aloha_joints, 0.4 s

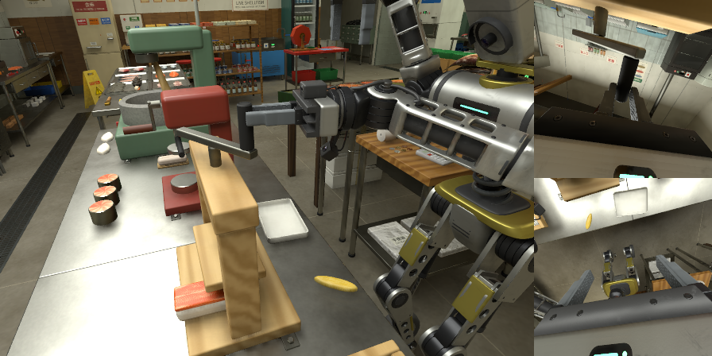R joints 160 15 -131 68 -26 107 -142, 383 -122 1338, 0 0 -100, 0 -100 0, 110. L joints 94 31 -81 93 13 -52 -104, 663 75 1250, 98 -21 -1, 21 98 0, 24. Torso joints 422. Camera 792 546 1397, -26 -84 -47, -95 32 -3
[1.639, 0.536, -1.416, 1.627, 0.228, -0.909, -1.815, 0.22, 2.786, 0.259, -2.288, 1.193, -0.453, 1.866, -2.487, 1.00, 0.422]

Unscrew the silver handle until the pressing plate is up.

[1.638, 0.382, -1.415, 1.586, 0.235, -0.837, -1.813, 0.17, 2.785, 0.256, -2.287, 1.190, -0.453, 1.866, -2.486, 1.00, 0.422]
